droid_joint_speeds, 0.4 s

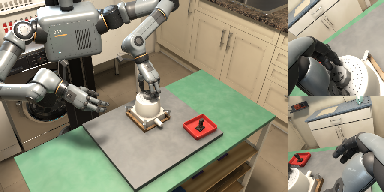R joints 42 47 -30 100 -97 49 -134, 563 23 217, -15 80 -58, 98 19 1, 69, tips 17 4 124, 27 89 125, 6 89 125, -13 40 66. L joints 93 94 -96 139 58 -70 94, 522 241 165, 0 -1 -100, -94 -35 0, 52, tips 17 -12 124, 27 -81 125, 6 -81 124, -13 -40 67. Torso joints 635. Camera 1435 -116 945, -73 27 -63, 35 94 0

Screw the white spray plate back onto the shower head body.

[0.01, 0.00, 0.00, 0.01, 0.00, 0.00, 0.01, 0.29, 0.000, 0.000, 0.000, 0.000, 0.000, 0.000, 0.000, 0.000, 0.000, 0.000, 0.000, 0.000, 0.23, -0.68, 0.00, -0.41, 0.70, -1.10, 1.68, 0.46, 0.000, 0.000, 0.000, 0.000, 0.000, 0.000, 0.000, 0.000, 0.000, 0.000, 0.000, 0.000, -0.003]
